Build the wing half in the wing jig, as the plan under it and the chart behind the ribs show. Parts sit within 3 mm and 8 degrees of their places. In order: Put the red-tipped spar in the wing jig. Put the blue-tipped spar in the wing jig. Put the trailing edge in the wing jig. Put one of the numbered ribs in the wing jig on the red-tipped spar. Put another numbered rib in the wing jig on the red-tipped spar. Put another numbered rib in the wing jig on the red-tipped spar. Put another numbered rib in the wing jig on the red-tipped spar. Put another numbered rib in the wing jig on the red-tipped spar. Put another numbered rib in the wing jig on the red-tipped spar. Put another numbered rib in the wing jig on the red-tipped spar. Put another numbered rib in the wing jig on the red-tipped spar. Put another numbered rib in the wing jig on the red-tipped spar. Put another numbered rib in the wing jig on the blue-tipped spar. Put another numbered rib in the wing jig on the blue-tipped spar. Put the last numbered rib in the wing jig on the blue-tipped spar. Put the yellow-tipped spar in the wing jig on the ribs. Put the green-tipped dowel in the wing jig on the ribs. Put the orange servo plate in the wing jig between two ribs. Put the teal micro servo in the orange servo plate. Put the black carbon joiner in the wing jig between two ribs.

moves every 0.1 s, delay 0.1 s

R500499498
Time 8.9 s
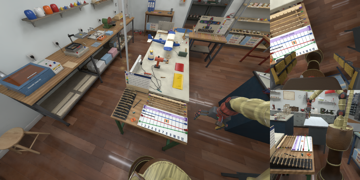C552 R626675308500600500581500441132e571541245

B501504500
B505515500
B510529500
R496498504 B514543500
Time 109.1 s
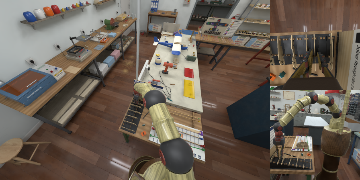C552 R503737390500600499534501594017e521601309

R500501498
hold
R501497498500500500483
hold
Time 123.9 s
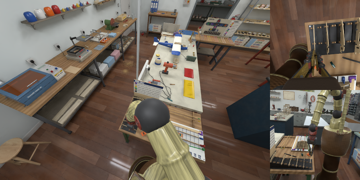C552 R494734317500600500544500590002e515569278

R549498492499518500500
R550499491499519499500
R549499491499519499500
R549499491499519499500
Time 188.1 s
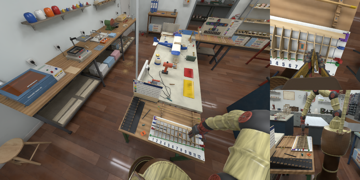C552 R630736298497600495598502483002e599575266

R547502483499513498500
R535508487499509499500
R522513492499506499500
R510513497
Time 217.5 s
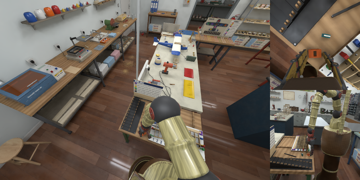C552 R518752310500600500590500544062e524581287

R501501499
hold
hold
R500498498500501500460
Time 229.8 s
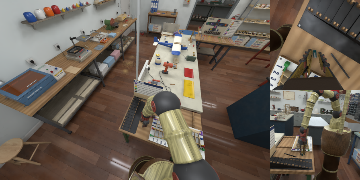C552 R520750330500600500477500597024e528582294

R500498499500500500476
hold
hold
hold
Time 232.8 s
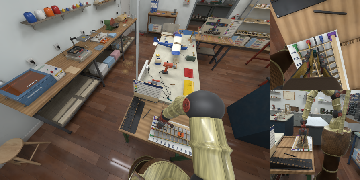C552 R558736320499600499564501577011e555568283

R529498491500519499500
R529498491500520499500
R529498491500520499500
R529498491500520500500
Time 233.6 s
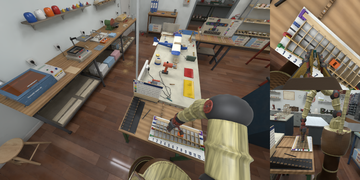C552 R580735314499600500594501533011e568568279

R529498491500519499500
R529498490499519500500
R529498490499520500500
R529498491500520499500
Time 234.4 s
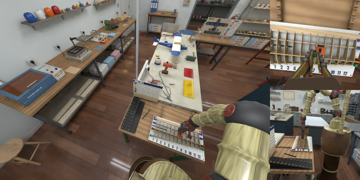C552 R605736307499600500596501473011e584570273

R510509496500507499500
R504508498
hold
R499500499
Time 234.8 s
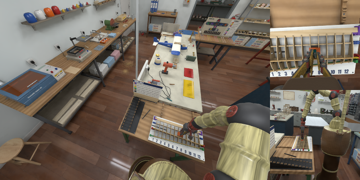C552 R609739306499600499594500465011e586573274

hold
hold
R500500498
R500502498
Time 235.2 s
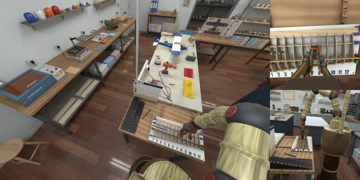C552 R609740306500600500594500465011e587573274

R500505498
R500508498
R500509498
R500509499
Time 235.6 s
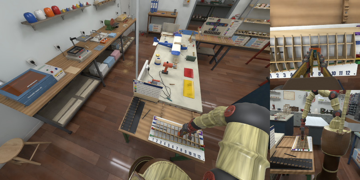C552 R609742306500600499594500465011e588575275

R500506499
R499504498
hold
hold
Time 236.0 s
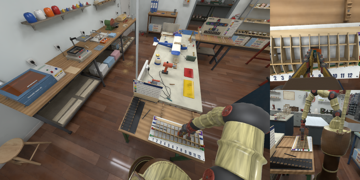C552 R609746306500600499594500465011e588578277

R500499498500500501500
R500499499500500501513
hold
hold
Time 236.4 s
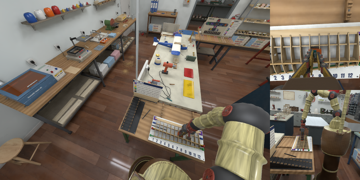C552 R609746306499600499594501465011e589578277

hold
hold
hold
hold
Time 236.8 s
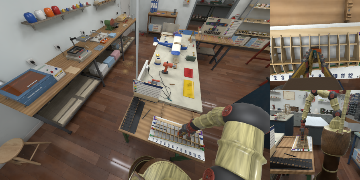C552 R609746306499600499594501465019e589578277

hold
hold
hold
R500494498
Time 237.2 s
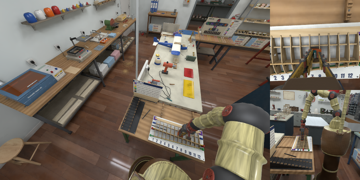C552 R609746306499600499594501465023e589578277

R499489499500500500493
R494481502
R486477505500501500500
R474481513500503500500
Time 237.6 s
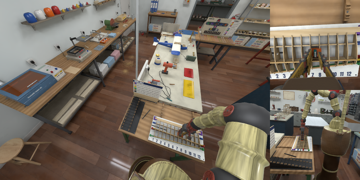C552 R607742306499600499594501465024e587575275

R462489518500505500500
R454495522500506500500
R451497524500506501500
R451499524500506501500
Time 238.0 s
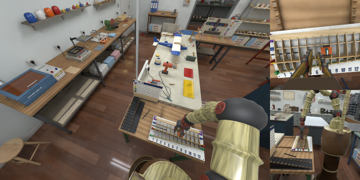C552 R594737313500600499591500460017e576570279

R451499524501506501500
R451499524501506501500
R450498524501506501500
R450499524501506501500
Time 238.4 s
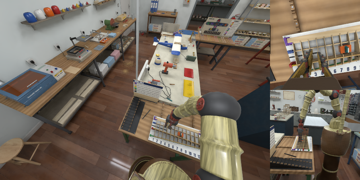C552 R574737324500600499588500452017e563571284

R450499524501507501500
R450499524500507501500
R450498524500506501500
R451498524501506501500
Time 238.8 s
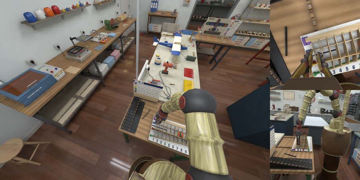C552 R553737334500600499583499444017e549573289

R451499523501506501500
R451499523501506501500
R453500523501506501500
R462506518500505501500
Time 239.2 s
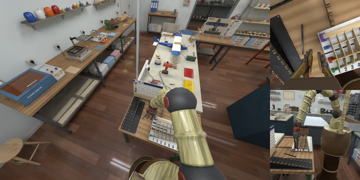C552 R533737344501600499578499437017e537576293

R473514513500503501500
R486522506
R496525502
R500521498
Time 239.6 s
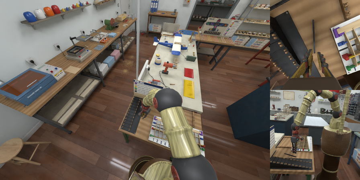C552 R521742351501600499574499433017e530583298

R501513499
R500505498
hold
hold
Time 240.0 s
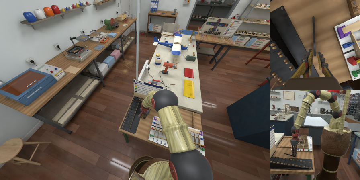C552 R521750351500600499574499433017e529588300

hold
R501501499
R501504500
R501508499500501500500
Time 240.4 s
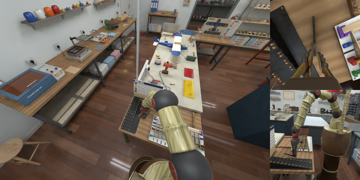C552 R521750351500600499574500433017e529588301

R500510499
R500508499
R500504499
hold
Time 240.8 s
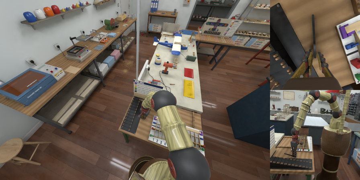C552 R521754351500600499574499432017e529592302

hold
R500498499501500500483
hold
R500498498500500500500
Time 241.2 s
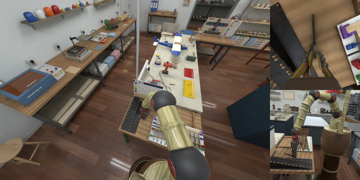C552 R521755351500600500574500432017e529592302

hold
hold
hold
hold
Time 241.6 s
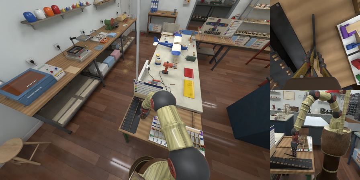C552 R521755351500600500574500432008e529592302

hold
hold
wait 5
R500494498
R500489498
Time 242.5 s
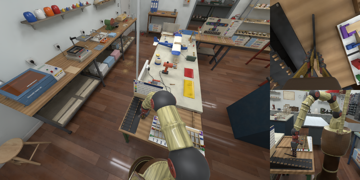C552 R521755351500600500574500432007e529592302

R500478498
R500469498500502500500
R500468498500506500500
R500475495500510500500
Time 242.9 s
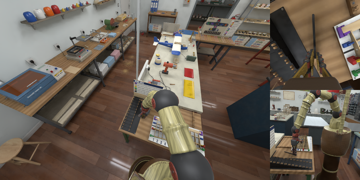C552 R521745350500600500572500431007e530584298

R499485494500514500500
R498493493500518500500
R497498493500519500500
R498498492500519500500
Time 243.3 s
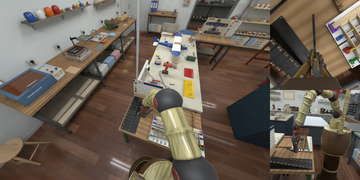C552 R520741349500600500558500419007e529581296

R498498491500519500500
R499497491500520500500
R498497491500520500500
R498497492500520500500
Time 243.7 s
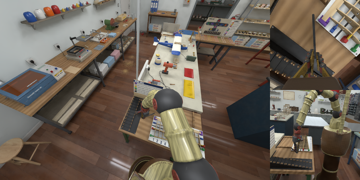C552 R519740346500600500533500406007e529579295

R498498492500519500500
R498498492500519501500
R498498492500519501500
R498498492500520500500
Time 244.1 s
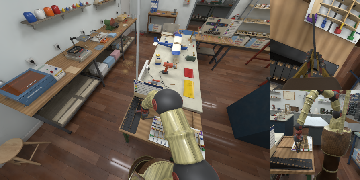C552 R518740343500600500506500400007e528578294

R498497492500520500500
R498498492500519500500
R498502492500516500500
R499507493500512500500
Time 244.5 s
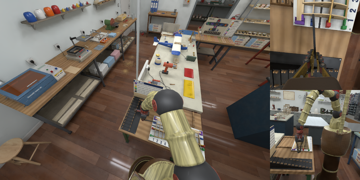C552 R517740340500600500474500403007e527578293

R500513496500507500500
R500517498500503500500
R500515498
R500510498
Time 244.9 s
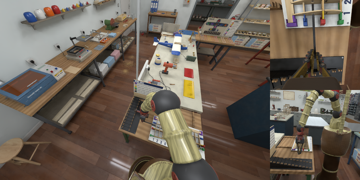C552 R517745339500600499465499406007e527581295

R500503499
hold
hold
R502498499
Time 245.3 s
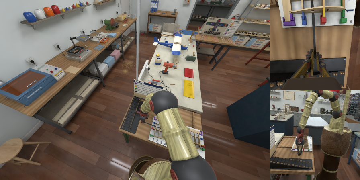C552 R517749339500600499465499406007e526584296

R503498498
R504498497
R506498496
R508498496
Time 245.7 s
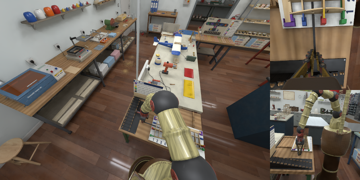C552 R518749338500600499465499406007e527583296

R509498496
R510498496
R510498495
R511498494
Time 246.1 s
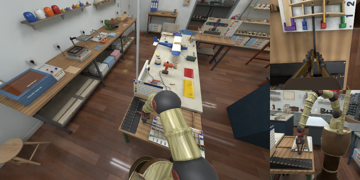C552 R521748337500600499465499406007e529583296

R512498494
R512499494
R512499495
R512499495
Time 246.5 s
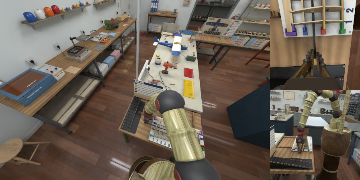C552 R526748336500600499465499406007e532582295

R512498494
R512498494
R512498494
R512498495
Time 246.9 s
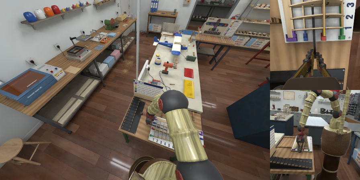C552 R531749334500600499465499406007e535582295

R512498495
R512498495
R512498494
R512498494
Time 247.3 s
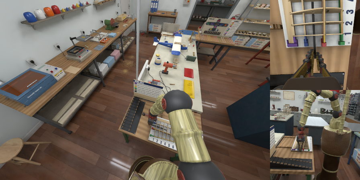C552 R536748332500600499465499406007e538581295

R512499494
R512499494
R512499494
R511498494
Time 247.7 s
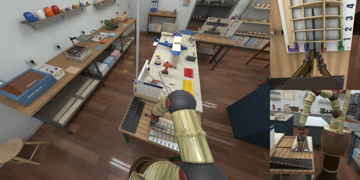C552 R540749330500600499465499406007e542581294

R510498495
R508498496
R506498497
hold
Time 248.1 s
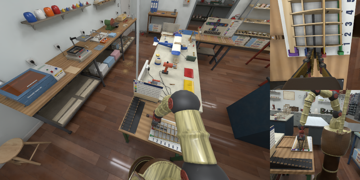C552 R545749329500600499465499406007e545580294

hold
hold
R500498499500500500510
hold
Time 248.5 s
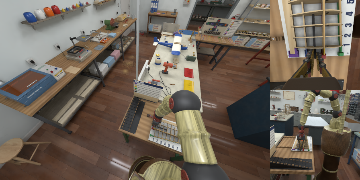C552 R545749329500600499465499406007e545580294

hold
hold
hold
hold
hold
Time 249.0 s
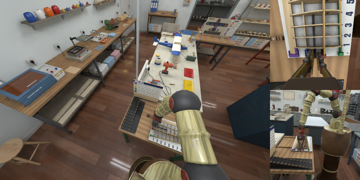C552 R545749329500600499465499406011e545580294

hold
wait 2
R500494498
R500488498
R500475499
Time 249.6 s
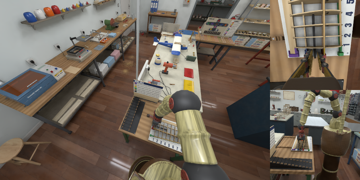C552 R545747328500600499465499406017e545579292

R501464498500500500540
R501453499500500500540
R500448498500500500540
R500445499500500500540
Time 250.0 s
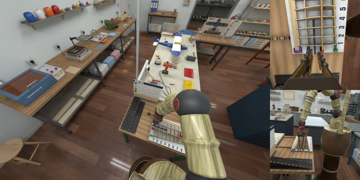C552 R545732328500600500465500406017e545565282

R500445499500500500540
R500446500499500500540
R500450499499500500540
R500461499499500500540
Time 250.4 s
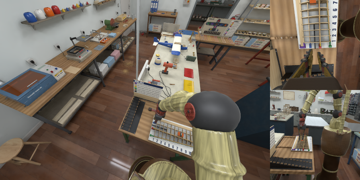C552 R545710329500600500465500406017e544552269

R500474499499500500540
R500488499499500500540
R501495500500500500538
hold
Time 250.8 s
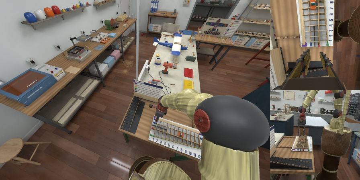C552 R545701329500600500465500406041e544549265

R500498498
hold
hold
hold
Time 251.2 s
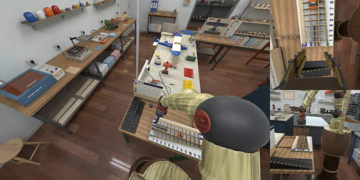C552 R545701329500600500465500406070e544549264

hold
hold
hold
hold
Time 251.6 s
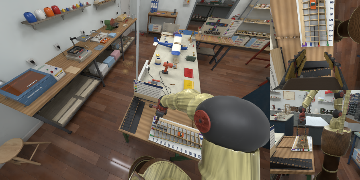C552 R545701329500600500465500406070e544549265

hold
hold
hold
hold
